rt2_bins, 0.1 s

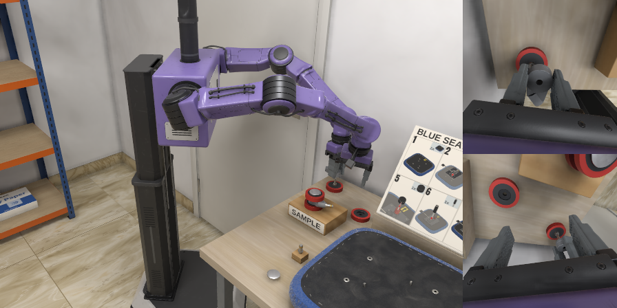R 600 -121 141, -7 23 -97, -97 23 12, 86. L 580 14 81, -2 -7 -100, -77 -64 6, 37. Base. Camera 324 -1366 883, -9 88 -47, 100 10 0

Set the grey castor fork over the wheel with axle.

0 136 124 113 117 126 133 22 128 128 128 128 128 128 183 128 128 128
